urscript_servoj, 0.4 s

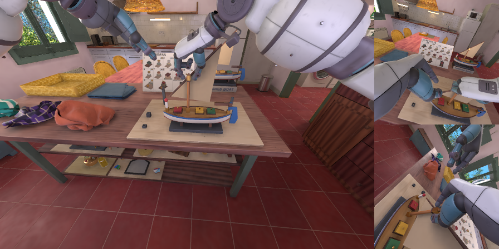R joints 131 34 -69 102 88 -67 -24, 775 35 266, 44 1 -90, 7 100 5, 13, tips 21 35 153, 23 82 155, 9 55 90. L joints 136 61 -66 122 73 -77 103, 716 158 351, 28 -61 -74, -91 -42 0, 9, tips 22 -38 153, 23 -79 155, 9 -55 93. Torso joints 269. Base. Camera 267 6 412, 79 6 -61, 7 -100 0
servoj([2.2797, 0.5976, -1.2009, 1.7743, 1.5421, -1.1645, -0.4247]) # right
rq_move(227) # right
set_thumb([0.021, 0.035, 0.153]) # right
set_index([0.023, 0.082, 0.155]) # right
set_middle([0.009, 0.055, 0.090]) # right
servoj([2.3700, 1.0621, -1.1557, 2.1378, 1.2679, -1.3375, 1.8010]) # left
rq_move(236) # left
set_thumb([0.022, -0.038, 0.153]) # left
set_index([0.023, -0.079, 0.155]) # left
set_middle([0.009, -0.055, 0.093]) # left
set_torso([0.269])
set_base([0.000, 0.000, 0.0000])

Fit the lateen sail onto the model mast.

servoj([2.3192, 0.5975, -1.1975, 1.7762, 1.5712, -1.1835, -0.4100]) # right
rq_move(187) # right
set_thumb([0.021, 0.021, 0.153]) # right
set_index([0.021, 0.095, 0.155]) # right
set_middle([0.008, 0.054, 0.092]) # right
rq_move(237) # left
set_base([0.000, 0.000, -0.0001])
